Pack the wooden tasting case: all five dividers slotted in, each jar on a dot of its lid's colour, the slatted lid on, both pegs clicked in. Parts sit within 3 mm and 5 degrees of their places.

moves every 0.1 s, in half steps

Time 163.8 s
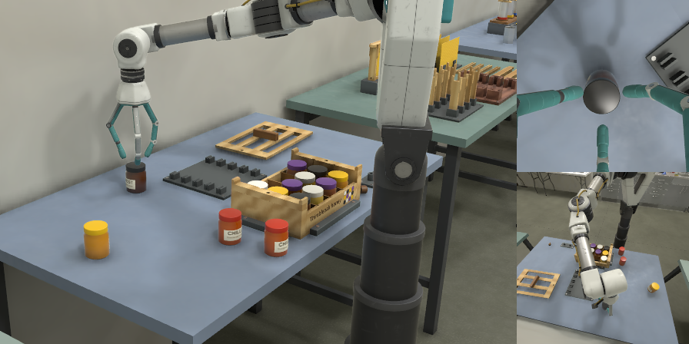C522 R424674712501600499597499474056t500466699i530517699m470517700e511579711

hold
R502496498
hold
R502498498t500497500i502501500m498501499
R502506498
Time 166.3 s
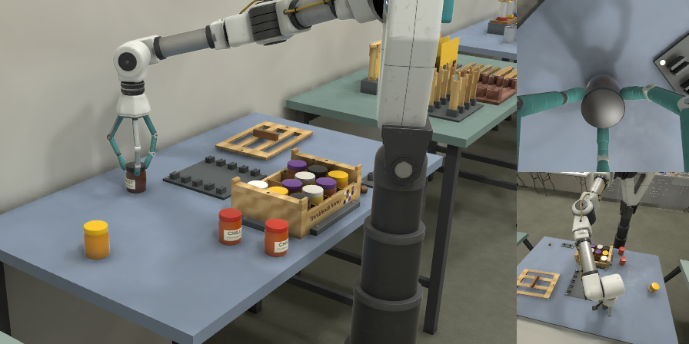C522 R423682712500600500597500474047t500470699i526515699m474515699e510583708

R502478496
R502456496t500511498
R502428498
R506408497
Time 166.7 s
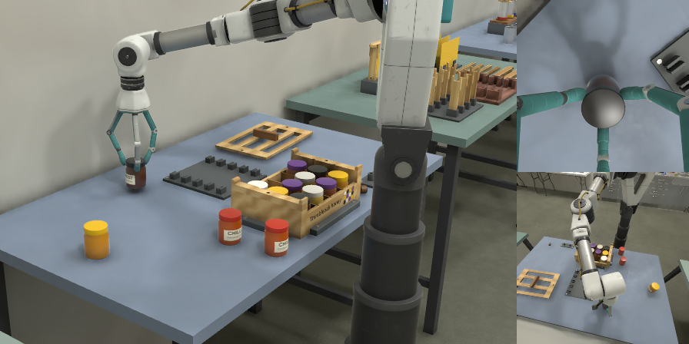C522 R423677712500600500597500474047t500470699i526515699m474515699e511581710

R519400494500502500500
R537404489
R578422482
R617444474500504498500
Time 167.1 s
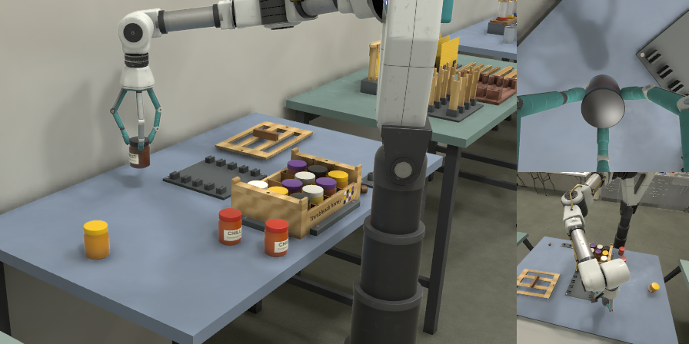C522 R428662711500600500596500474047t500470699i526515699m474515699e517574718

R649466466
R666478462500506498500
R672486460
R672490458498506498500
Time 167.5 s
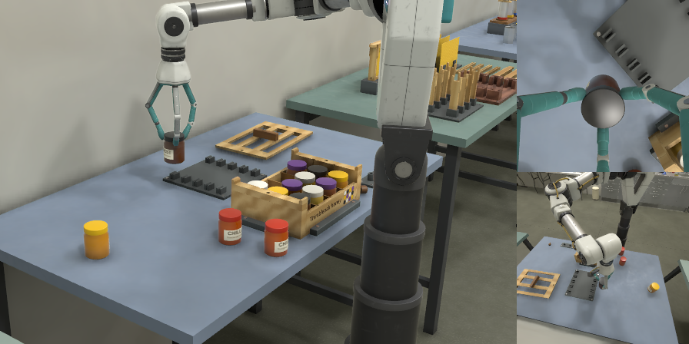C522 R453658706499600501596501471047t500470699i526515699m474515699e538570731

R672490458
R672490458498506498500
R672490460
R670490460500506498500
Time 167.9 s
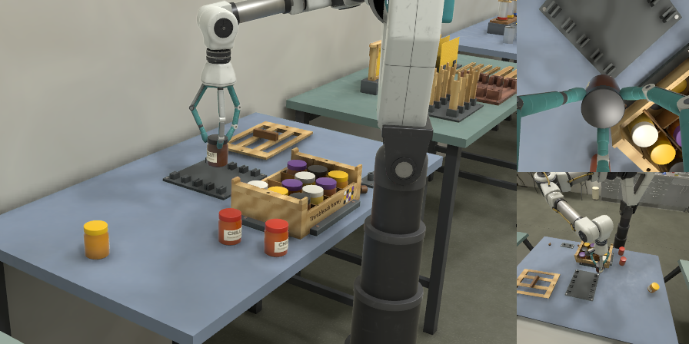C522 R481657700500600500595501468047t500470699i526515699m474515699e559564737

R668490460
R658494461498504498500
R623506470498504498500
R580518479
